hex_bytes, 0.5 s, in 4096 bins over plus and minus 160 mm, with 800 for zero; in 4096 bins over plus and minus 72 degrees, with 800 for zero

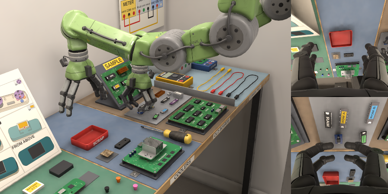R -45 615 1182, -7 99 -11, 83 0 -56, 23, tips 18 -20 131, 18 19 130, -18 19 130, -18 -20 130. L -214 498 1020, 0 100 0, 66 0 75, 126, tips 18 74 147, 18 -74 147, -18 -74 147, -18 74 147. Base. Camera 647, -1 43 90, 100 3 0

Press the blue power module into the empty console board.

80480680C800800800CEC8008008008008008008008008008008008007FE8047FA800800800000800800800800800800800800800800800800800800800
